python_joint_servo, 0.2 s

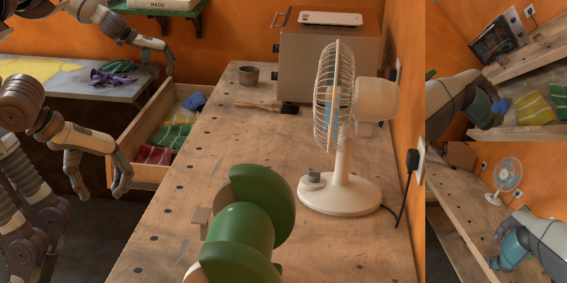R joints 109 104 -95 113 103 -41 -23, 532 -567 1003, 8 4 -100, 90 42 9, 43, tips 21 26 153, 30 90 155, 6 90 155. L joints 109 123 -125 139 -2 -39 85, 359 561 883, 24 12 -96, -90 -35 -27, 30, tips 21 -31 153, 30 -81 155, 6 -82 155. Torso joints 477. Base. Camera 956 -1598 1614, -16 89 -42, 98 18 1
right.servo_j([1.899, 1.807, -1.657, 1.980, 1.793, -0.717, -0.401])
right.gripper.move(0.043)
right.move_thumb(0.021, 0.026, 0.153)
right.move_index(0.030, 0.090, 0.155)
right.move_middle(0.006, 0.090, 0.155)
left.servo_j([1.903, 2.147, -2.189, 2.420, -0.038, -0.689, 1.490])
left.gripper.move(0.030)
left.move_thumb(0.021, -0.031, 0.153)
left.move_index(0.030, -0.081, 0.155)
left.move_middle(0.006, -0.082, 0.155)
torso.move(0.477)
base.move(0.000, 0.000, 0.000)

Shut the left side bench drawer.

right.servo_j([1.898, 1.807, -1.657, 1.980, 1.791, -0.717, -0.400])
right.gripper.move(0.044)
right.move_thumb(0.021, 0.027, 0.153)
left.servo_j([1.978, 2.245, -2.303, 2.457, -0.195, -0.661, 1.542])
left.gripper.move(0.023)
left.move_thumb(0.021, -0.035, 0.153)
left.move_index(0.030, -0.077, 0.155)
left.move_middle(0.006, -0.078, 0.155)
